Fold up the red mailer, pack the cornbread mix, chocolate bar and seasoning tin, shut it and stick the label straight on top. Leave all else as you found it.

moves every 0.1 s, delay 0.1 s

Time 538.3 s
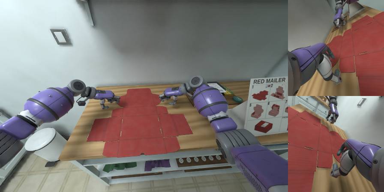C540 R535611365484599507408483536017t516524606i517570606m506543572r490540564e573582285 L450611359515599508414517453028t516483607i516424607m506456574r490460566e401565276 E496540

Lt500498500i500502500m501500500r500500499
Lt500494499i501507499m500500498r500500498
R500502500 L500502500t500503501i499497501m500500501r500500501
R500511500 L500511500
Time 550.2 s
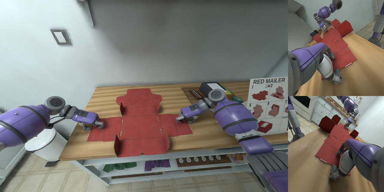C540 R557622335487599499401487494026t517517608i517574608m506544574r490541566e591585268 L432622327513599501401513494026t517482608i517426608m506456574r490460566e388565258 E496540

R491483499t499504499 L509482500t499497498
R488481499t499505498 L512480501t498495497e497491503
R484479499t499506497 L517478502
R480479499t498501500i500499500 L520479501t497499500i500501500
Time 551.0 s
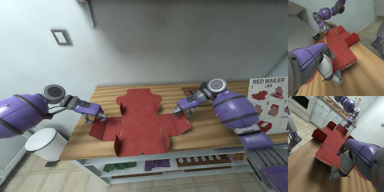C540 R548607335488599500401488494027t516514608i517570607m506544573r490541564e590583272 L441607328513599502401513493027t517485607i517431606m506456573r490460565e386560260 E496540

R483509501t500506499i501497499 L517510503t499494499i500502500r500500498
R478512500t500507498i501495499m500500498r500500499 L521513503t499493499i500504500
R468517500t500506499i501495499r500500499 L531517504t499494499i500505499m500500499r500500499
R460522500t500504500i500495499 L538522505t500496501i501505499
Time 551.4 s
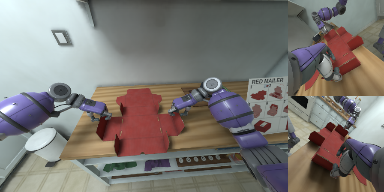C540 R541606335488599501401488494015t516524604i518566606m506544571r490541563e588584274 L448606329513599502401513493014t517474603i517433606m506456571r490459563e388561264 E496540

R464532500t500500502i500496499m500500499r500500499 L535532504t500501503i501504499m500500499r500500499
R473526499t501499502i499504502m500500504r500500504 L527526503t500501501i499496502m500501504r500501504
R486514496m500500502 L515513499t500501502i499494502m500501504e507504504
R498493499t501497502i499506502m500500502 L502493500t500503502m500500504
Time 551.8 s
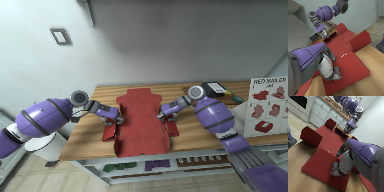C540 R528616333487599499401487494013t517526605i518565606m506543572r490540564e581589272 L461617329514599500401514494013t517474605i518435607m506457572r490460564e394567267 E496540

R508472504m500500502r500500501 L492472503
R513461506t500498501i500502500 L486461504t500502500i500498500
R514460507 L485459504t500501500
R513466506 L486466503
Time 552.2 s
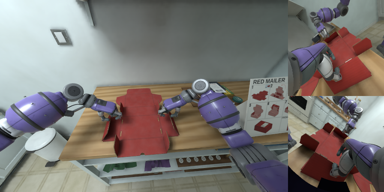C540 R531605335486599500401486494018t517523607i517569608m506543574r490541566e582586275 L457605330514599501401514494019t517477607i517430607m506456574r490460566e392563267 E496540

R508481503t500501500 L492481502
R503493501 L497493502t500499499
Rt500501499
R500500501
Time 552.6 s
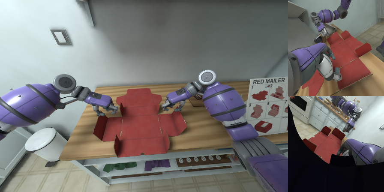C540 R534597336486599500401486494018t517523607i517570608m506543574r490540566e584582278 L455598331514599501401514494019t517477607i517430607m506456574r490460566e391559267 E496540

L500500500
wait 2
Lt500502504i499497506m500500504r500500501
Lt501511513i499486515m499499520r500501513
Lt502524518i501473517m498478542r498489539
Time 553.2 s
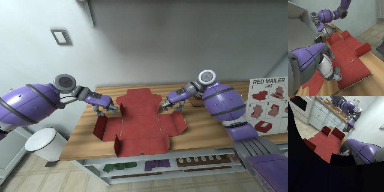C540 R534597336486599499401486494018t517524606i517570608m506543574r490540566e584582278 L455597331514599501401514494019t517477607i517429609m506456575r490460566e391559268 E496540

Lt498532513i503470510m498445546r497453554
Lt499524505i505480502m499446531r496436541
Lt497512499i504491499m500461510r499450518
Lt499505499m500481500r501476500
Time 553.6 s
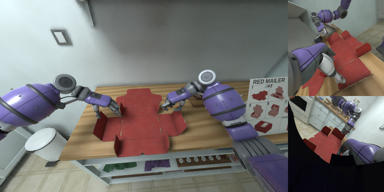C540 R534597336486599499401486494018t517524606i517570608m506543574r490540566e584582278 L455598331514599501401514494088t517508624i519396625m504413626r487423622e391559267 E496540

Lr501488498
hold
Lm500498499
Rt500498504i499504506m500500504r500499501
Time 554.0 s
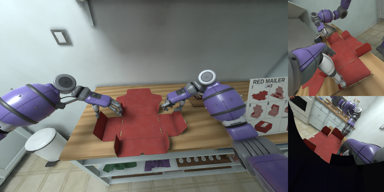C540 R534597336486599499401486494018t517524606i517570608m506543574r490540566e584582278 L455598331514599501401514494096t516512623i521394624m504394626r487395622e391559267 E496540

Rt500489513i499515515m499501520r500498513
Rt502476518i501528517m498522542r499508537
Rt498468512i503530509m498555545r497544553
Rt498475505i505519502m499555531r497561543
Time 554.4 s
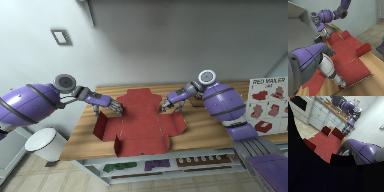C540 R534597336486599499401486494037t518513619i516586623m505545595r490538581e584582278 L455598331514599501401514494096t516512623i521394624m504393625r487393621e391559267 E496540

Ri504508499m500539510r499553519
Rt499495499m500519500r500528502
Rr500514498
hold
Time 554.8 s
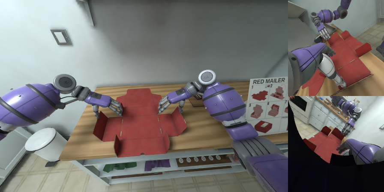C540 R534597336486599499401486494096t516489623i521606624m504601626r488599623e584582278 L455598331514599501401514494096t515512623i521394624m504393625r487393621e391559267 E496540

hold
hold
hold
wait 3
R494500497500500499500t500501500r500498500 L501500503t500497501i500503501m500503500r500503500
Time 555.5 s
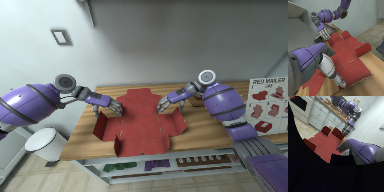C540 R534597336486599499401486494096t515488623i521606624m504606625r487607622e584582278 L455598331514599501401514494096t515512623i521394624m504393625r487393621e391559267 E496540

R487501495501500498500t500508502i500496501m500497500r500496500 L503500507499500501500t500495501i500505501
R484501495t500502501i500498501r500498500 L504500508499500502500t500493502i500505502m500501501r500505500
R484501495501500498500t500509502i500497501r500496500 L503500508499500502500t500488503i500507502m500502501r500506500
R485501495501500498500t500516503i500494502m500496501 L503501508499500502500t499497500i500504500m500505500
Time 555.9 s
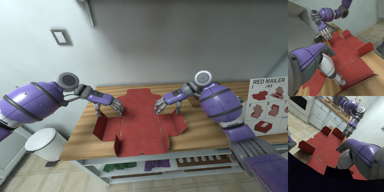C540 R529598335488599500401488494096t515492624i521603625m504604625r487604622e583583278 L456598333512599500401512494095t516507624i521399625m504395625r487397621e393559270 E496540

R485501495501500498500t500504500i500494500m500495500r500496500 L503500508t499497500i500504500m500507500r500506500
R484500495501500498500i500497500m500495500r500496500 L504500508499500501500i500501499m500504500
R484500494t499496498i500499499m500496500r500496500 L503500508499500501500t500497500i500503500m500505500r500505500
R485501494501500498500t500498500i500501500m500499500r500496500 L503500508499500502500m500504500
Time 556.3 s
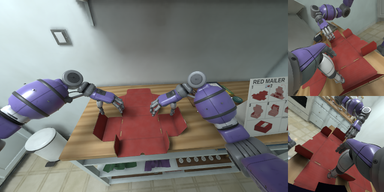C540 R522598333492600502401492494085t515498625i521597626m504598625r488599622e580584279 L457598337511599498401510493085t515502625i521404626m504402626r488404621e396559274 E496540

R485501494t500509501i500495501m500497500r500496500 L504500508499500502500t500497500i500504500m500504500r500505500
R484500495501500498500t500502500i500499500m500498500r500499500 L504500508t500497500m500505500
R484501495t500502499i500497499m500495500r500496500 L503500508499500501500i500503500m500505500r500506500
R485501495501500498500t500500499i500499499m500495500 L503500508499500502500t500498500i500503500m500505500r500504500
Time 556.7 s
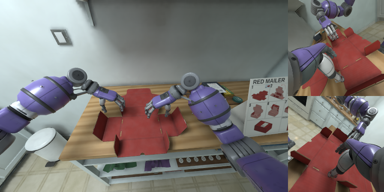C540 R516598330495600503400495494078t515502625i521595626m504596625r488595622e577585279 L458598340508600497401508493076t515498625i521408626m504407626r488409621e399559277 E496540

R485501494501500498500t500503500i500497500m500495500r500496500 L504500508499500502500t500495500i500503500m500505500r500505500
R485501495501500498500t500504500i500495500m500496500r500496500 L504500508t500498500i500503500m500505500
R486502496501500498500t500510501i500494501r500495500 L503500508499500501500t500496500i500503500m500505500r500505500
R488504496t501524498i500487500m500494499 L503500508499500502500i500503500m500505500
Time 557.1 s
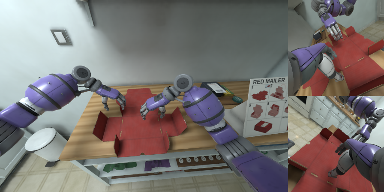C540 R510599328498600504400498494071t515504625i521591626m504590625r488590622e574586281 L460598344506600495400506493067t515495625i521412626m504413626r488414621e403558281 E496540

R489506496501500499500t500501500i500498500m500498500r500498500 L504500508499500502500t500495500i500506500m500505500r500505500
R491508497t500504500i500497500m500496500 L504500508t500491500i500508500m500505500r500504500
R492509497500500499500t499489500i500503499m500499500r500499500 L503500508499500501500t500491500i500506500m500505500r500505500
R494511498t500491500i500504500m500503500r500503500 L503500508499500502500t500492500i500504500m500505500r500504500
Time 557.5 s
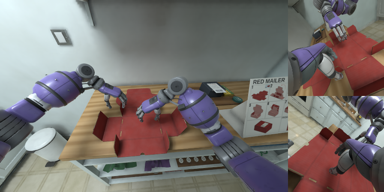C540 R505602327499600506400500494057t515513625i521585626m504586625r488587622e572587281 L461598347504600494400504493054t515488625i521419626m504419626r488420621e407557284 E496540

R495513498t500493500i500503500m500502500r500501500 L504500508t500497500i500505500m500505500r500505500
R497515499t500492500i500506500m500506500r500505500 L503501507499500502500t500496500i500505500m500505500r500504500
R499516499t500497500i500502500m500503500r500502500 L503501507t500496500i500506500m500506500r500505500
R500517500t500494500i500505500m500505500r500505500 L503503507t500495500i500506500r500504500
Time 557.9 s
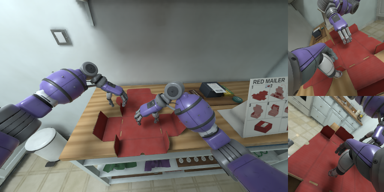C540 R504607326500600505400500494070t515505625i521589626m504589625r488590622e571589279 L463598350502600492400501493043t515483625i521424626m504425626r488425621e411556288 E496540

R500518500 L503507507500500501500t500495500i500506500m500506500r500505500
R500518500t500495500i500505500m500505500r500505500 L502515506t500494500i500505500r500504500e507500505
R500516500t500497500 L502520505t500493498i500505499m500503499r500506500
R500515500t500497500i500504500m500504500r500504500 L502518503500500500500t501479494i500513497m500506498
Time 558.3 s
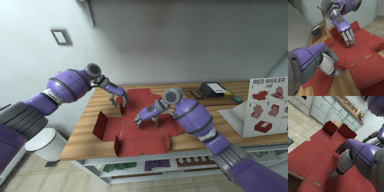C540 R503615326500600505400500494080t515499625i521594626m504594625r488595622e571591276 L464602353501600491400500493030t515476625i521431626m504432626r488431621e415555290 E496540

R500512500t500497500i500503500m500503500r500503500 L501512501t500495500i500506500m500505500
R500510500 L501509500r500504500
R500509500 L502507500t499506502i500497501m500500501
R500507500 Lt501494498i500505498m500502499
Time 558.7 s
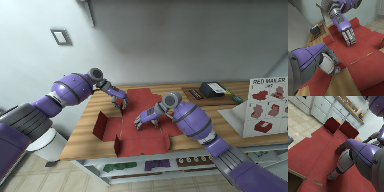C540 R503619326499600505400500494087t515496625i521598626m504597625r488598622e571593274 L464607353501600491400500493016t515469624i521438625m504437625r488436621e417558290 E496540

R500507500500500499500m499502501 L500502501t500499500i500501500m500501500
L499501501i500500501
Ri500501500 Li500497501
R501507500t500500499i500501499m499503500
Ri500502499m499504501 L500500501
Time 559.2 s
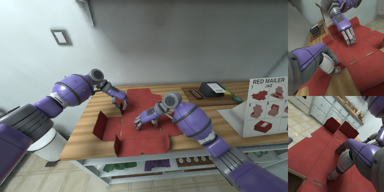C540 R503619327498600506400499493087t515495625i521597626m504597625r488598622e571593274 L464608353501600492400500493015t515468624i521438626m504438625r488437621e417558290 E496540

hold
Rm499504501
hold
Rt500501501i500499500 L500500502
Rm499505501
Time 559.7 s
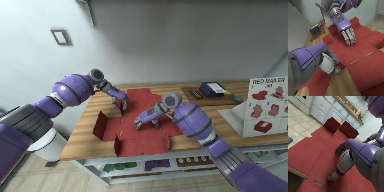C540 R503619327498600506400499493089t515495624i521599625m504597625r488598622e571593274 L464608353501600492400500493015t515468624i521438625m504438625r488437621e417558290 E496540

hold
hold
Rm498506501
Lt500495500i500504500m500505500r500504500
hold
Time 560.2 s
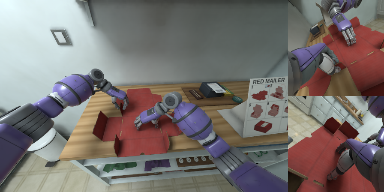C540 R503619327498600506400499493087t515495625i521598625m504597625r488598622e571593274 L465608354501600492400500493015t515468624i521438625m504438625r488438621e417558291 E496540

Lt500495500i500505500m500505500r500505500
Rm498507501 Lt500495500i500505500m500505500r500505500
Lt500496500i500505500m500505500r500505500
Rt501500500 Lt500496500i500505500m500505500r500505500
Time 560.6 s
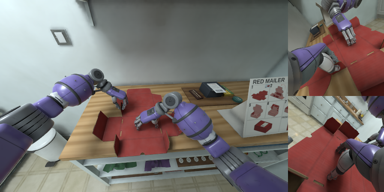C540 R503619327498600506400499493087t515495625i521598625m504597625r488598622e571593274 L464608354501600492400500493003t515462624i521444625m504444626r488444622e417558291 E496540

Lt500499500i500504500m500502500r500505500
Lt501489496i500505498m500503498r500505500
Rm499507500 Lt502478490i499510495m500505496r500503499
Lt503470486i499513493m500507496r501504498
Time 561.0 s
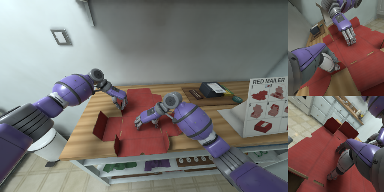C540 R503619327498600506400498493088t515495624i521598625m504598626r488598622e571593274 L464608354501600492400500493000t515461625i521447625m504447625r487448622e417558291 E496540

Lt503472487r501506497
Li499514494r501505498
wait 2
L501500494506500501500
L502499487513500501500
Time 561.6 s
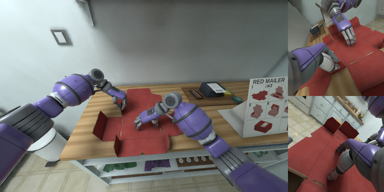C540 R503619327498600506400499493089t515495624i521598625m504600625r488598622e571593274 L464608354501600492400500494000t515460624i523448625m504447625r488447622e417558291 E496540

Rm499504501 L501499484517500501500
Rt500499500 L501501484518500501500
Rm499503501 L501502485518500501500
Rm499502500 L501503485517500501500
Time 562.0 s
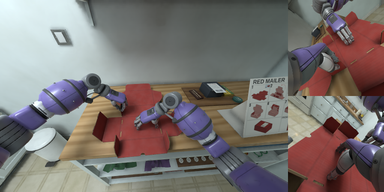C540 R503619327498600506400499493089t515495624i521598625m504601625r488598622e571593274 L465607349499599515400500493000t515460624i523448625m504447625r488448622e404561281 E496540

L502504484517500501500
L502506483517500501500t504473487r501506497
Rt500500499m499501500 L502509480513501500500e481503476
R501507500m499500501 L502513478508501498500
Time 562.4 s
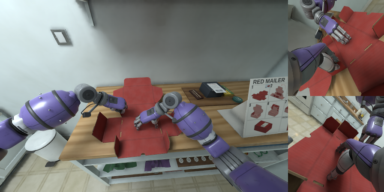C540 R503619327499600506400499493089t515495625i521598625m504601625r488598622e571593274 L465607345497591540400500493000t515460624i523448625m504447625r488448622e395563271 E496540

L501517478503502498500
L501521480500502498500
Rm499499501 L500524483498501497500
Rt500500501 L499525487t507474487i497515492r500504498
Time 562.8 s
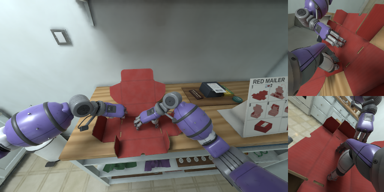C540 R503619327498600506400499493090t515495624i521598625m504601625r488598622e571593274 L466610338500587549400503495000t513459624i523447625m504447625r488448621e390564263 E496540

Rm499498501 L499519493498501499500
Rt501501501m499497501 L499513498t507475488i496517492r501505498
hold
hold
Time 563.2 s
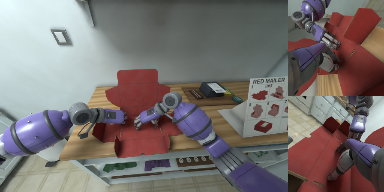C540 R503619327498600506400499493090t514495624i521598625m504600625r488598622e571593274 L466615334503587549400506497000t514458623i523446625m504447625r487448621e389566260 E496540

Lt508476489i501516493
Rm500496501 L498506501
L498506501498499500500t508477490i503514494r500504498
Rm500496501 L498508499t507481492i504512495m501506497
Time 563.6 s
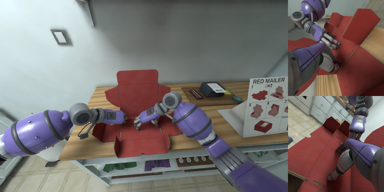C540 R503619327498600506400499493090t514495624i521598625m504600625r488598622e571593274 L467615334503587549400506497000t514458623i516446625m504447625r488448621e389566261 E496540

Rm500495502 L498510497t507483494i503511496m501505498
L498511496499498500500t506484494r501503499
Rt501502500 L499510495t505485495m500504499
L499509496i499510496
